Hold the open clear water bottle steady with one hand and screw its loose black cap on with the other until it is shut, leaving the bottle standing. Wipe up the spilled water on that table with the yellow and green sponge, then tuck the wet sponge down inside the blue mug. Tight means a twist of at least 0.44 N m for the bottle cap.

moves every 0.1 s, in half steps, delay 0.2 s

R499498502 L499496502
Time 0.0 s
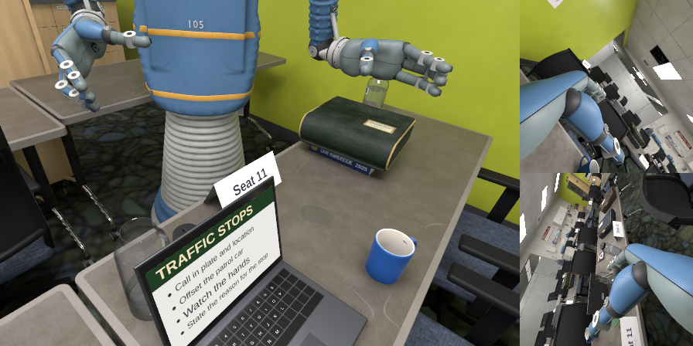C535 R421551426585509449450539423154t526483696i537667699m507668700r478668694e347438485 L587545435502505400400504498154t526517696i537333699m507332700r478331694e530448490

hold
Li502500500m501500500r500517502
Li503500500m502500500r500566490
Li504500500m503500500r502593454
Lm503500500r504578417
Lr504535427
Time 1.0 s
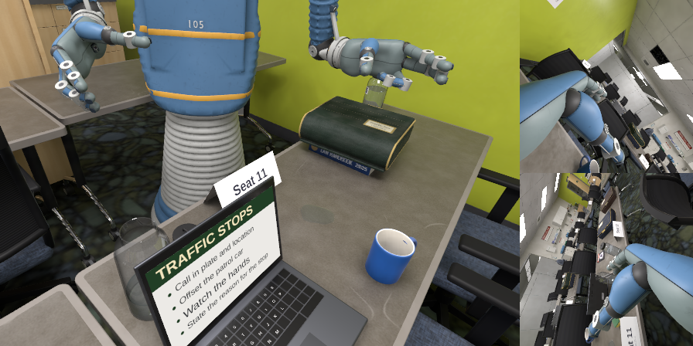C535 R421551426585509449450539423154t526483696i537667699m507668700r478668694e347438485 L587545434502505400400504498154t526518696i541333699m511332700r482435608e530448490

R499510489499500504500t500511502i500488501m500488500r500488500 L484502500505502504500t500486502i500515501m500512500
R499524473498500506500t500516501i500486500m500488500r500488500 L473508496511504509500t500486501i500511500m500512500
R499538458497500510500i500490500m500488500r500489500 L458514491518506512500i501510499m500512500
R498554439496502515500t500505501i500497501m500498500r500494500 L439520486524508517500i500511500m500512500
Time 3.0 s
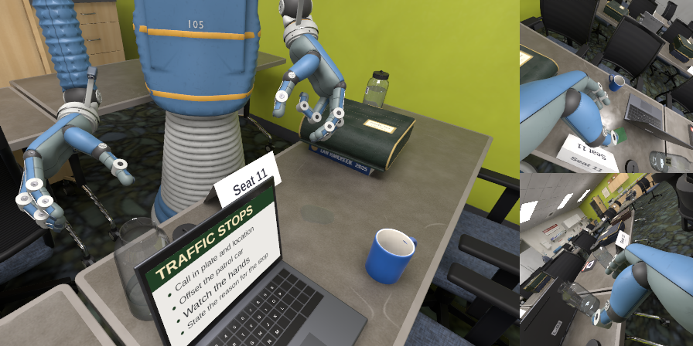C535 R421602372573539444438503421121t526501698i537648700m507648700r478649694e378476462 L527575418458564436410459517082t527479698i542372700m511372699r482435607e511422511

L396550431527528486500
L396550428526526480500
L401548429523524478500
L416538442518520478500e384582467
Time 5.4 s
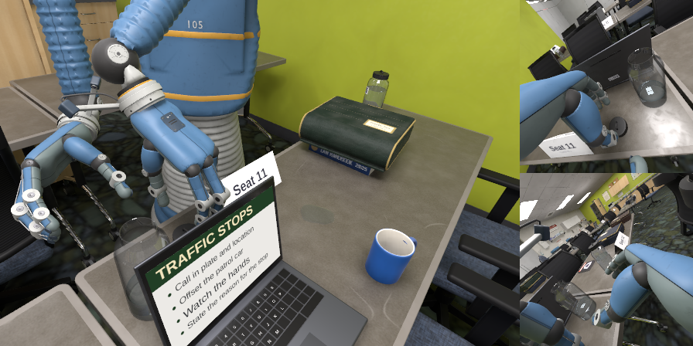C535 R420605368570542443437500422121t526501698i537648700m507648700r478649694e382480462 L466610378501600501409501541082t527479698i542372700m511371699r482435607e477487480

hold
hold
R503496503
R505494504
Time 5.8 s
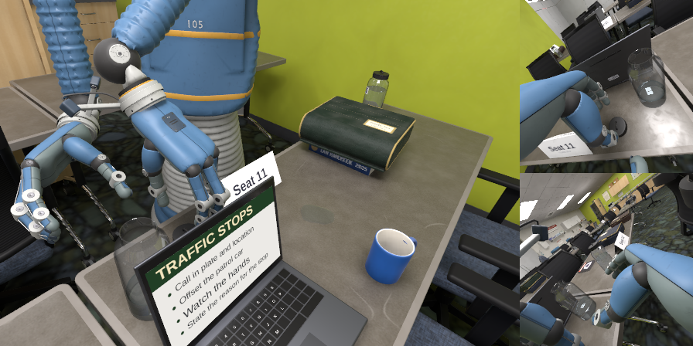C535 R420605368571542443437500422121t526501698i537648700m507648700r478649694e382480462 L466610378500600500409500541082t527479698i542372700m511371699r482435607e478487480

hold
hold
R502494504
hold
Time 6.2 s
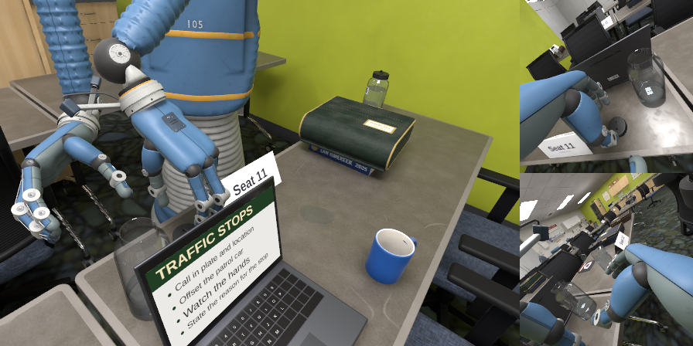C535 R421605368570542443437500422121t526501698i537648700m507648700r478649694e382479462 L466610378500600500409500541082t527479698i542372700m511371699r482435607e478487480

hold
hold
L502508504e510540490
L502524504e519554487
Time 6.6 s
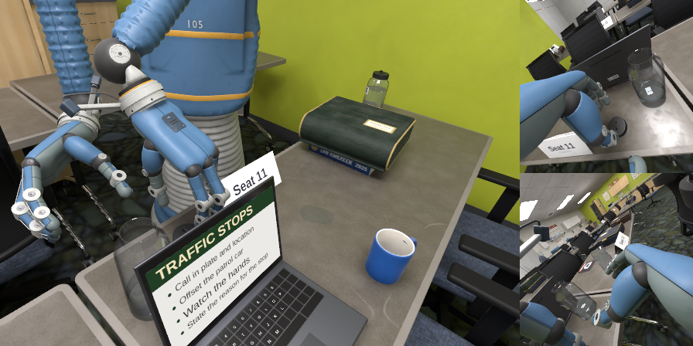C535 R421605368570542443437500422121t526501698i537648700m507648700r478649694e382479462 L466610378500600500409500541082t527479698i542372700m511371699r482435607e478487480

L503550505e526576480
L505570507499500502500e531590478
R502496501 L508578506e535598479
L505576507e528598484
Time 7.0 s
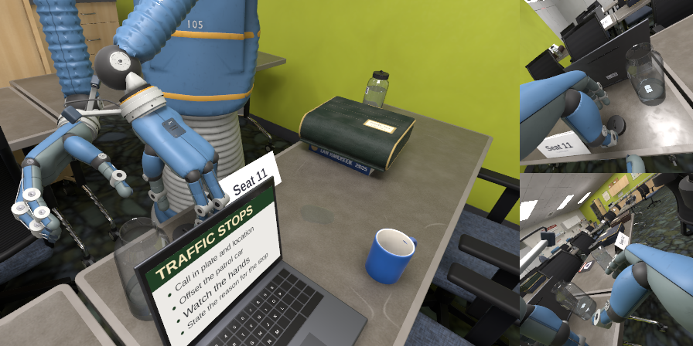C535 R420604368570542443437500422121t526501698i537648700m507648700r478649694e382479462 L465615378501600501409500541082t527479698i542372700m511371699r482435607e479490479

L505564507e522588489
Re500512497 L505548504e512576495
L502534504
L502522504
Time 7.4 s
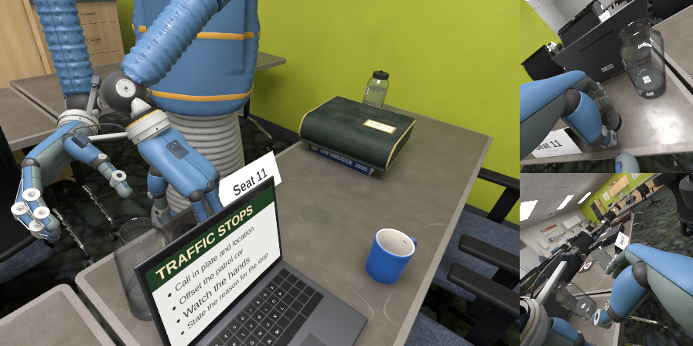C535 R420604368570542443437500422121t526501698i537648700m507648700r478649694e382479462 L466627378500600500409500541082t527479698i542372700m511371699r482435607e484501476

hold
hold
hold
hold
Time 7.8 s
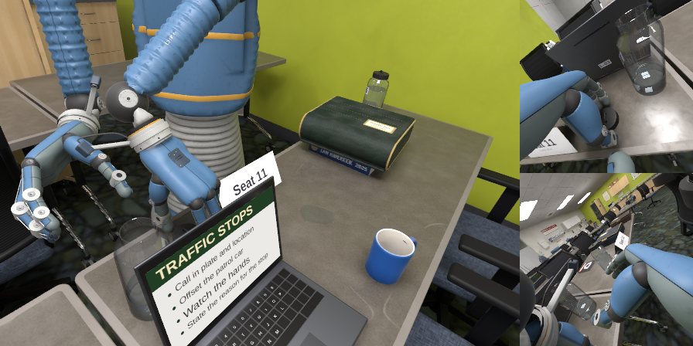C535 R420604368570542443437500422121t526501698i537648700m507648700r478649694e382479462 L466631378500600500409500541082t527479698i542372700m511371699r482435607e485506476

Lt500492500i500508500m500508500
Lt500488500i500512500m500512500
Lt500489500i500512500m500512500
Lt500490500i500511500m500511500
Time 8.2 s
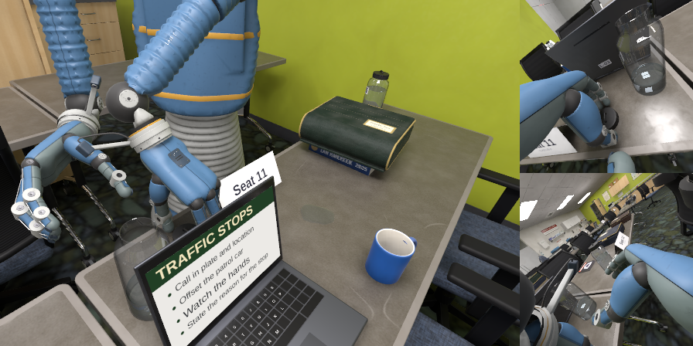C535 R420604368571542443437500422121t526501698i537648700m507648700r478649694e382479462 L466631378500600500409500541074t527475698i542376700m511376699r482435607e485506476

Lt500502500i500505500m501500500
Lt500497499i500501499m500501499
Lt501486497i499504499m500505498r500500496
Lt502475495i499509498m499511497r500500495
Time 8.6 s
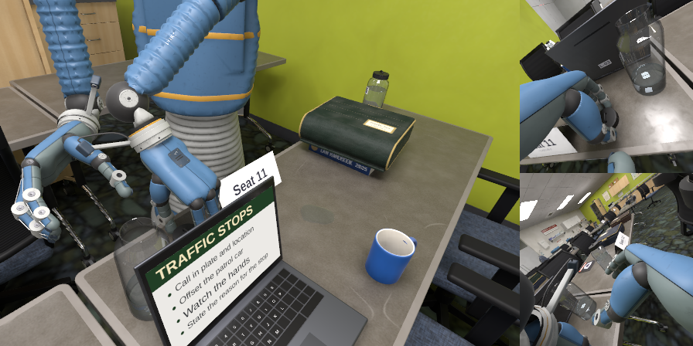C535 R420604368571542443437500422121t526501698i537648700m507648700r478649694e382479462 L466631378500600500409500541060t527471699i542386700m511383700r482435607e485506476

Lt502474495i499512498m500512497r500500495
Lt501474495i499514497m500514496r500500495
Lm500514496r500500495
Lr500499495
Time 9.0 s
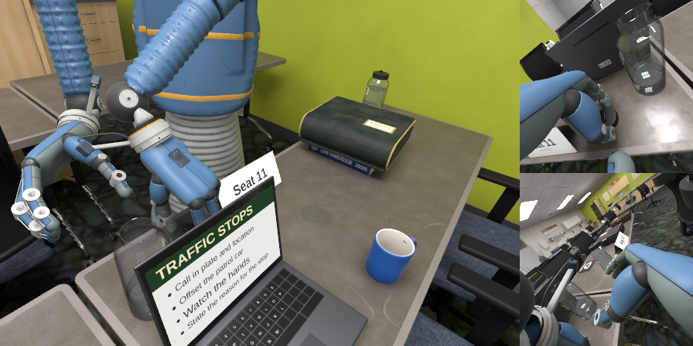C535 R420605368571542443437500422121t526501698i537648700m507648700r478649694e382479462 L466631378500600500409500541056t527466697i542385700m511384699r482435601e485506476

Lr500499496
Lr500499496
Lr500499496
hold
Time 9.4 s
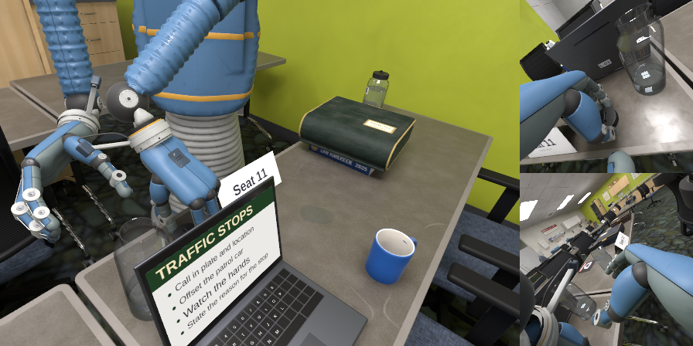C535 R420605368571542443437500422121t526501698i537648700m507648700r478649694e382479462 L466631378500600500409500541056t527467698i542386699m511384699r482434595e485506476

Lt502474495r500498498
L505492507
Lr500498498
hold
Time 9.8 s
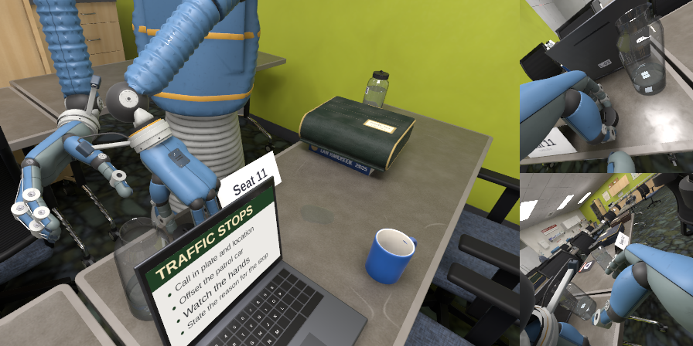C535 R420604368571542443437500422121t526501698i537648700m507648700r478649694e382479462 L466631378500600500409500541056t527467698i542386699m511384699r482432591e485506476

hold
hold
L502490504
L502482504
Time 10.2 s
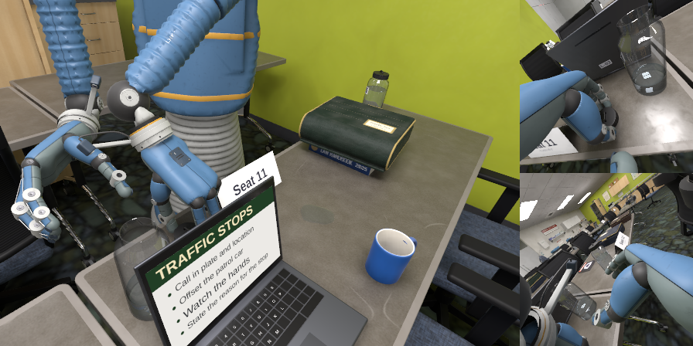C535 R420604368571542443437500422121t526501698i537648700m507648700r478649694e382479462 L466631379500600500409500542056t527467698i542386699m511384699r482431590e485505476

R504496501 L502466504
R507496498 L502450501
R519496490 L501426498
R532498480499502502500 L502404494
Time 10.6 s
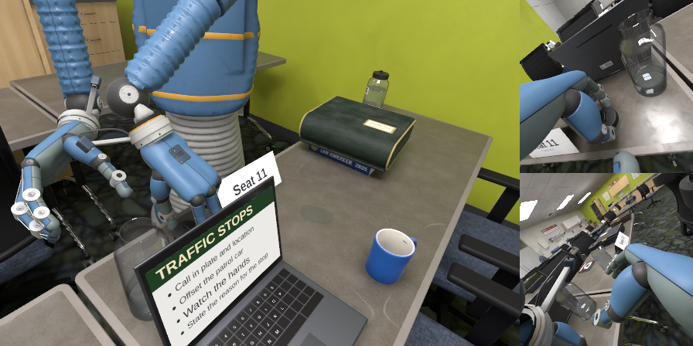C535 R421605368571542443437500422121t526501698i537648700m507648700r478649694e382479462 L466628379500600500409500541056t527467698i542386699m511384699r482431590e486503476

R553500463 L504386493e512456502
R570504449 L505372488e513454503
R587508434 L506364487e510456503
R599514426 L505362484e508460506
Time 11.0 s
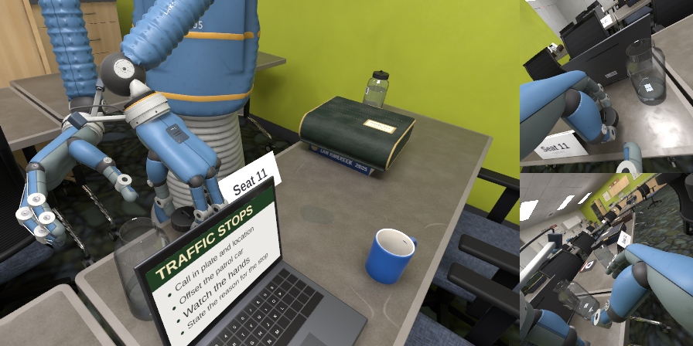C535 R426605364570542442437500423121t526501698i537648700m507648700r478649694e384480462 L466614378500600499409500541056t527467698i542386699m511384699r482431590e487493476

R603518422 L507362482e504464508
R602522423 L505364484e501472506
R594522430 L507378485e496482505
R586522436 L505394488e495492503
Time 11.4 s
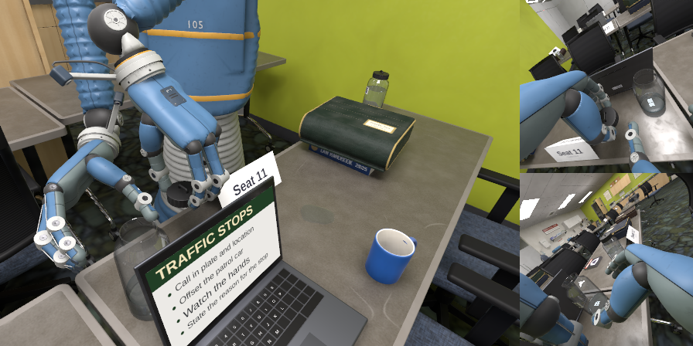C535 R440608352571541443437500422121t526501698i537648700m507648700r478649694e392488462 L467594375500600499409500542056t527467698i542386699m511384699r482431590e489482478

R570518449500504503500 L505422494e494504501
R556512460 L504446495
R537506474 L503468500
R525502485
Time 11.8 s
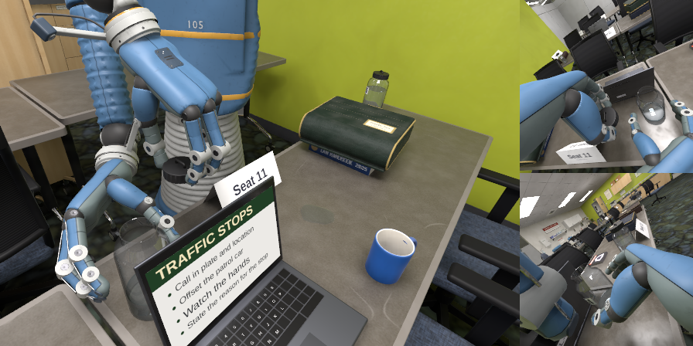C535 R453612342571542443437500422121t526501698i537648700m507648700r478649694e400498462 L468578372500600500409500541056t527467698i542386699m511384699r482431590e490474480

hold
hold
hold
hold
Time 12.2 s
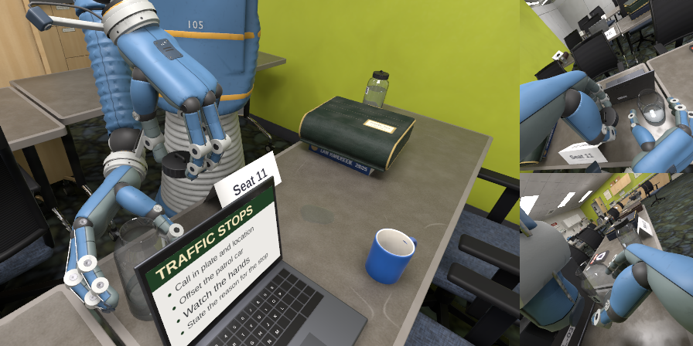C535 R457613339570542442436500423121t526501698i537648700m507648700r478649694e403503463 L468576372500600500409500541056t527467698i542386699m511384699r482431590e490473480

hold
hold
R499496502
hold
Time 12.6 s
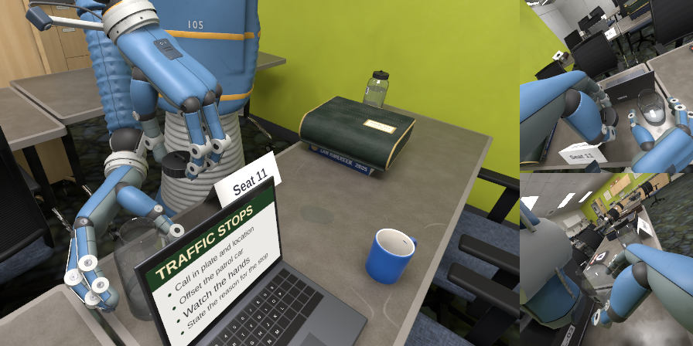C535 R458613338570543442436500423121t526501698i537648700m507648700r478649694e404503463 L468576372500600500409500541056t527467698i542386699m511384699r482431590e490473480

hold
Rt500510500i500492500m500492500r500492500 L503496505
Rt500513500i500489500m500488500r500488500
Rt500513500i500489500m500488500r500488500
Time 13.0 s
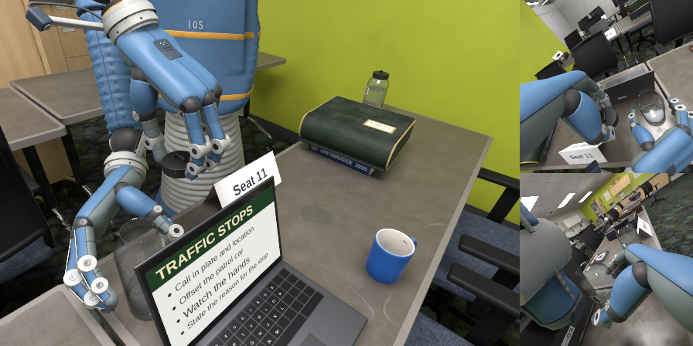C535 R457613338569543442436500423120t526502698i537648700m507648700r478648694e404503463 L468576372500600500409500541056t527467698i542386699m511384699r482431590e490473480

Rt500512500i500489500m500488500r500488500
Rt500511500i500489500m500488500r500488500
Rt500510500i500488500m500488500r500488500
Rt500509500i500495500m500495500r500495500
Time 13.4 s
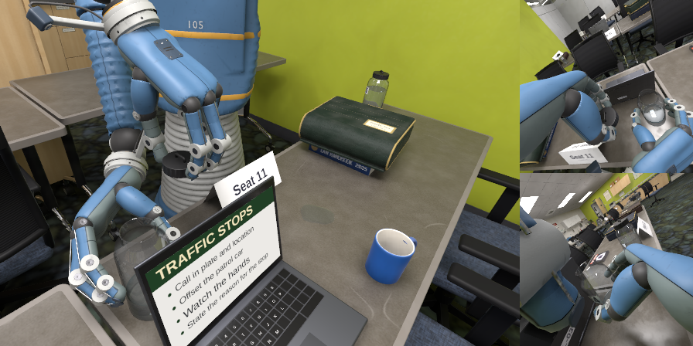C535 R457613338569543442436500423088t527518698i537632700m507632700r478632694e404503463 L468576372500600500409500541056t527467698i542386699m511384699r482431590e490473480

Ri500496499m500499499r500498500
Rt501520498i500491499m500497499r500497500
R500496503t502529496i500485498m500493498r500496499
hold
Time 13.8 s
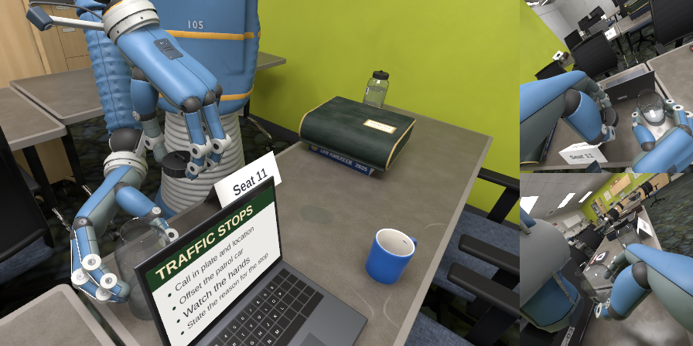C535 R457613338569543442436500423080t527521698i537628700m507627700r478625694e404503463 L468576372500600500409500541056t527467698i542386699m511384699r482431590e490473480

Rt501531495i500481498m500489498r500496499 Lt503474495
hold
hold
R499494504 L499496504
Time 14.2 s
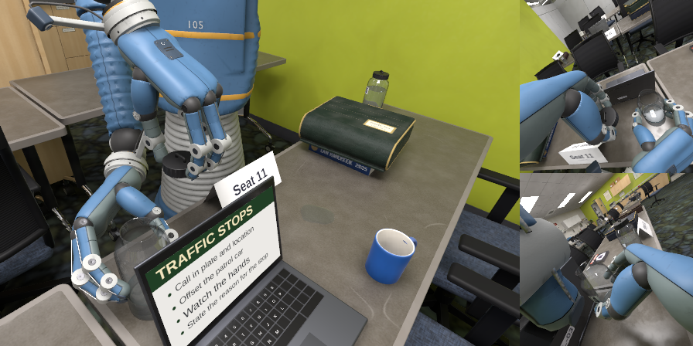C535 R457613338569543442436499423078t527523698i537627700m507627699r478624693e404503463 L468576372500600500409500541056t528467698i542386699m511384699r482431590e490473480

R501492508 L496496505
R502490517 L490498510
R503488528 L481498513
R504486542 L473498517
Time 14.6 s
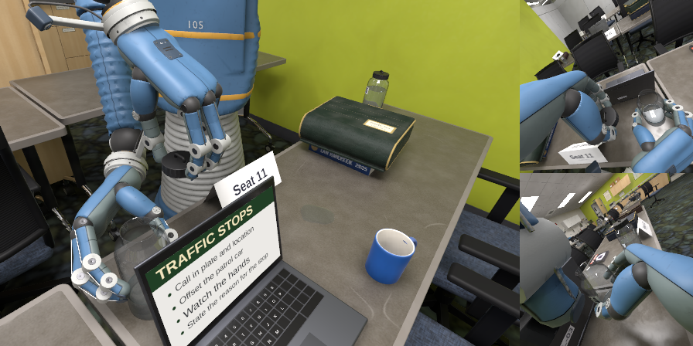C535 R457613339569543442436499423078t527523698i537627700m507626699r478624693e404503463 L467576372500600500409500541056t528467698i542386699m511384699r482431590e490473480

R506486556 L469498519
R506486572 L472498518
R508490584e483482496 L479498516
R509492593e478482495 L488498511
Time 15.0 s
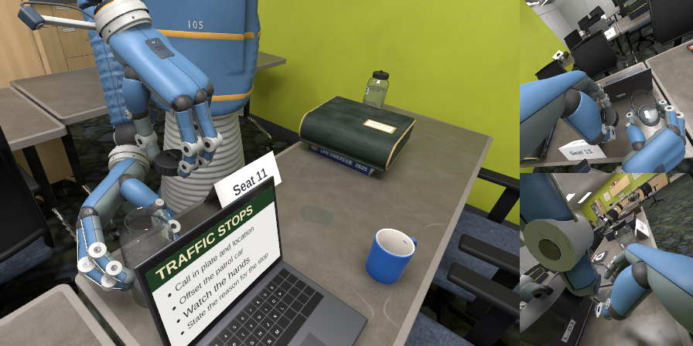C535 R457612345569543442436499423078t527523698i537627700m507626699r478624693e405499463 L463576374500600500409500541056t528467698i542386699m511384699r482431590e488473481

R511492594e481488495
R511494594e497488500
R512494593
R510498583
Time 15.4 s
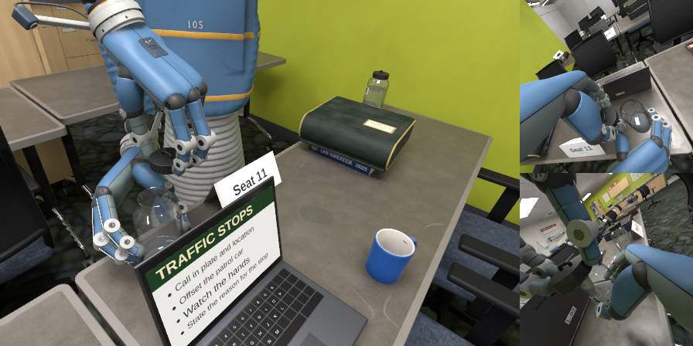C535 R458612359568543441435499424078t527523698i537627700m507626699r478624693e404493464 L461576375500600500409500541056t528467698i542386699m511384699r482431590e486473481

R510500573e487508494
R508502556e475516490
R505500541e469518487
R503500525e473520488
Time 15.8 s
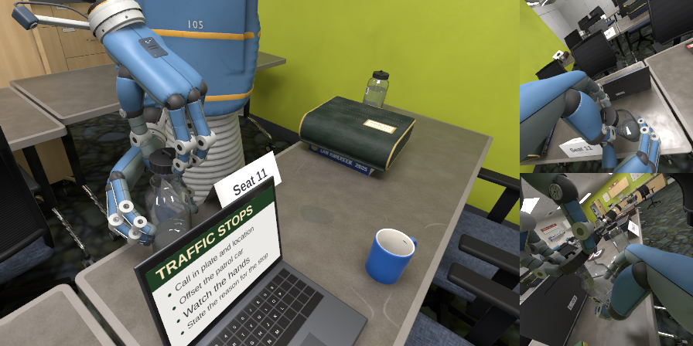C535 R460612372568543441435499424078t527523698i537627700m507626699r478624693e405490465 L461576375500600500409500541056t528467698i542386699m511384699r482431590e486473481

R501498514
hold
hold
hold
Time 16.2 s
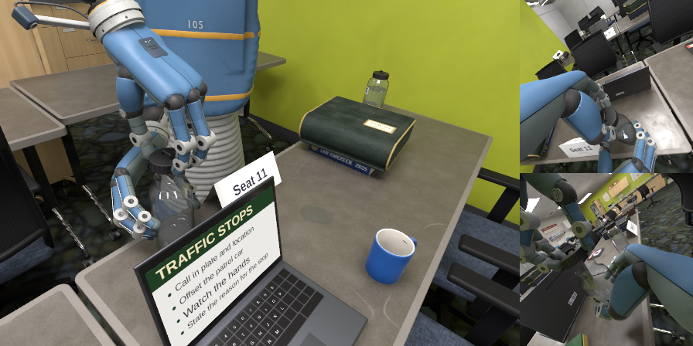C535 R460613376569543441435499424078t527523698i537627700m507626699r478624693e401491463 L461576375500600500409500541056t528467698i542386699m511384699r482431590e486473481

hold
hold
hold
R503494503
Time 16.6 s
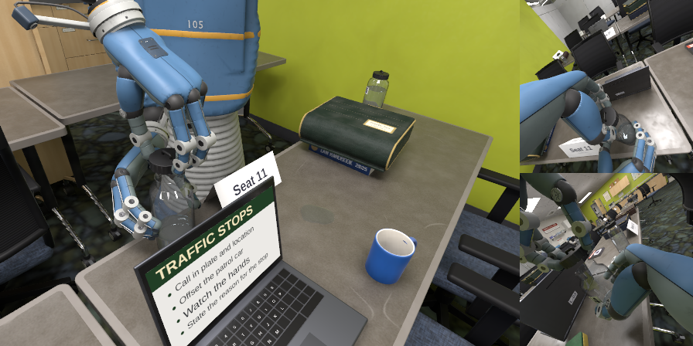C535 R460613376569543442436500423078t527523698i537627700m507626699r478624693e401491463 L461576375500600500409500541056t528467698i542386699m511384699r482431590e486473481

hold
Lt501474495
hold
hold
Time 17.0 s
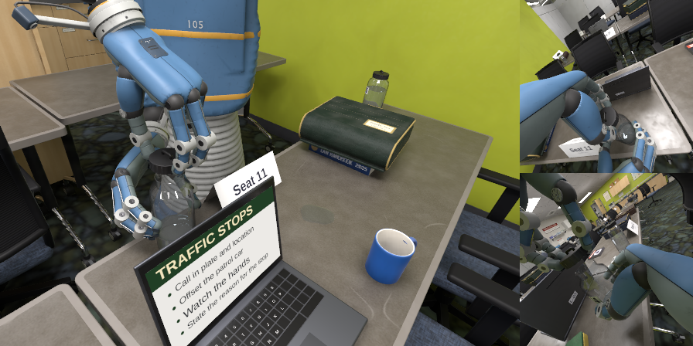C535 R460613376569543442436500423078t527523698i537627700m507626699r478624693e401491463 L461576375500600500409500541056t528467698i542386699m511384699r482431590e486473481

L502502504t501472494i498515497m499515496
L501510506t501471494
L501522506
L501528506
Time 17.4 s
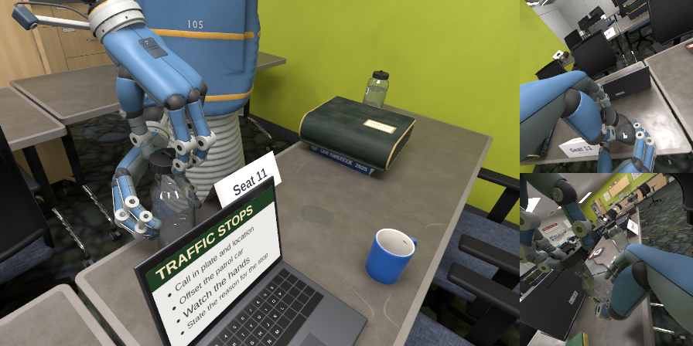C535 R460613376569543442436500423078t527523698i537627700m507626699r478624693e401491463 L461577375500600500409500541056t528467698i542386699m511385699r482431590e486473481

L501528506
L502524504
L502516504498500499500
L502510504
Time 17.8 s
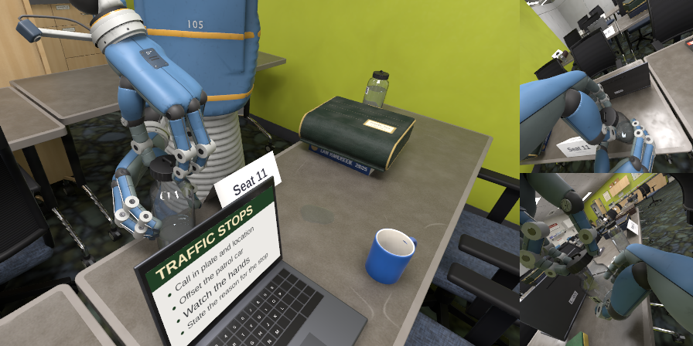C535 R460613376569543442436500423078t527523698i537627700m507626699r478624693e401491463 L460581375500600500409500541055t528467698i542386699m511385699r482431590e485475481

L502504504
hold
hold
L503496503
